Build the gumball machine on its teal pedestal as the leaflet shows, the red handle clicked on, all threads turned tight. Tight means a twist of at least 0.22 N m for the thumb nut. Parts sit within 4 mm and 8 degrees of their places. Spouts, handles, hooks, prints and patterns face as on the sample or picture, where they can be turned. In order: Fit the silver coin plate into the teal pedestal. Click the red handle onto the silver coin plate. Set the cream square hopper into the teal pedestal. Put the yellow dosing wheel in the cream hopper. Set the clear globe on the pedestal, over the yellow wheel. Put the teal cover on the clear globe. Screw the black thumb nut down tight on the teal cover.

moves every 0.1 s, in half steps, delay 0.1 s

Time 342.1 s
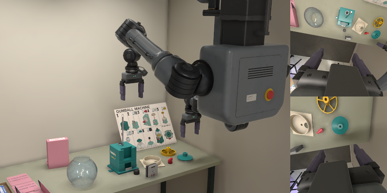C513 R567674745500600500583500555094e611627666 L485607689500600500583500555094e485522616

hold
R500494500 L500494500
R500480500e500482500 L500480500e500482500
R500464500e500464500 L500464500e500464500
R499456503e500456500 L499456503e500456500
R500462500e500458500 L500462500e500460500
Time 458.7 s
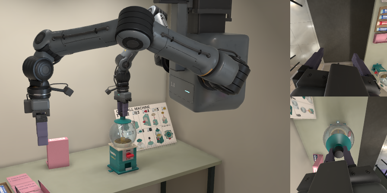C513 R471638723500600500558500418031e514507714 L422597511500600500469500595094e493511492

R500500500500606500500
R498500501500608500500
R498500501500608500500
R499500503500608500500e521520512
R499500503500606500500
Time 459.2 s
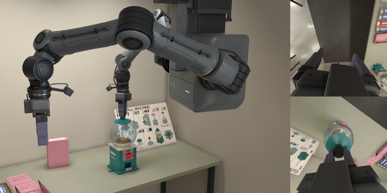C513 R471639723500600500460500408031e519511716 L422597511500600500469500595094e493511492

R499500503500606500500
R499500503500608500500
R499500503500602500500
R499500503500576500500
R501500502500550500500
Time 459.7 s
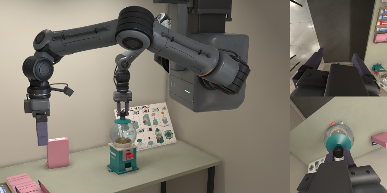C513 R471639723500600500401500484031e524516719 L422597511500600500469500595094e493511492

R501500502500540500500
R501500502500536500500
R501500502500536500500
R501500502502538499500e509510505
R500500500500498500500
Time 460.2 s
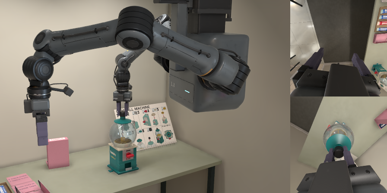C513 R471639723500600499403500524031e525517719 L422596511500600500469500595094e493511492

hold
hold
hold
hold
R500500500500508500500
R500500500500516500500
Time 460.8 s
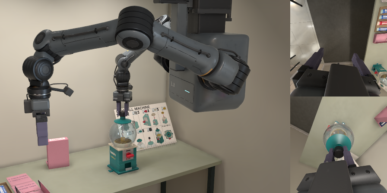C513 R471639723500600499403500524031e526518719 L422597511500600500469500595094e493511492

R500500500500520500500
R500500500500520500500
R500500500500514500500
hold
hold
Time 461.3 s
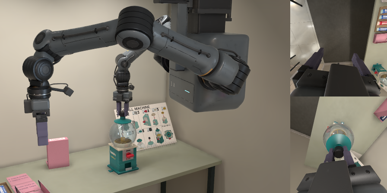C513 R471639723500600499406500535031e526518720 L422597511500600500469500595094e493511492

R500498500500504500534
hold
hold
hold
hold
hold
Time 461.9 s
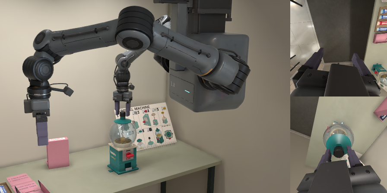C513 R471638723500600500407500536059e526518720 L422596511500600500469500595094e493511492

R500498500500498500500
R502494499500494500500
R504482494500482500500
R508470485500468500500
R515460468500454500500
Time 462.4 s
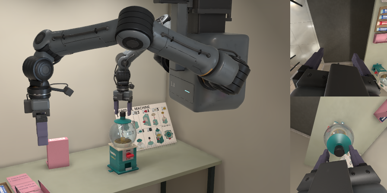C513 R471636722500600500405500531065e527517719 L422597511500600500469500595094e493511492

R523454453500444500500
R529456441500440500500
R532460438500440500500
R529468446500450500500
R522476458499462498500
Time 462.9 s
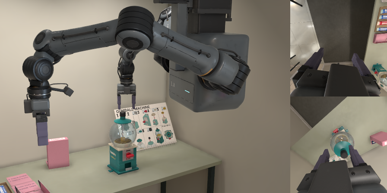C513 R477625709500600500402500479065e534506714 L422597511500600500469500595094e493511492

R512486474497478499500
R505492488498490501500
hold
hold
hold
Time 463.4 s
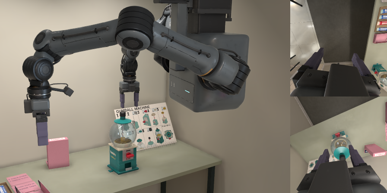C513 R481621703500600500408499460065e537503711 L422597511500600500469500595094e493511492

hold
hold
hold
hold
hold
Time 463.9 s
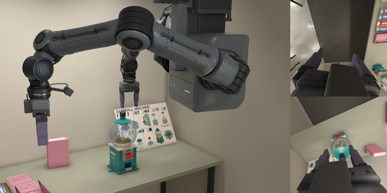C513 R481621703500600499408499461065e537503711 L422597511500600500469500595094e493511492

hold
hold
hold
hold
hold
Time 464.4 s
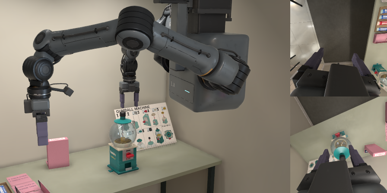C513 R481621703500600499408499461065e537503711 L422597511500600500469500595094e493511492

done
